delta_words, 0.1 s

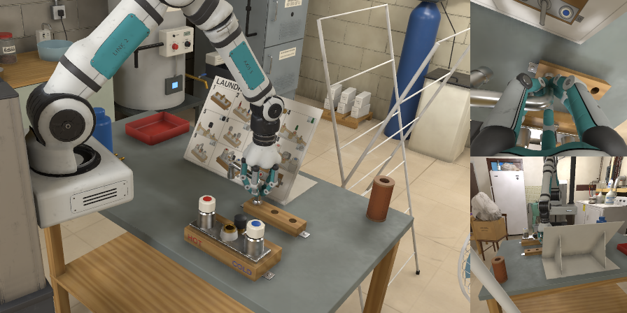R 111 685 1156, 0 100 0, 26 0 -96, 13, tips 0 -15 146, 13 -4 146, 8 11 146, -9 12 146, -14 -6 147. Base. Camera 1609, 3 45 89, 100 -6 0

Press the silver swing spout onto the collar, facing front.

R right 1 up 20 ccw 1 close 1t500522486i470510476m481474475r518475477l533512474 B500500500
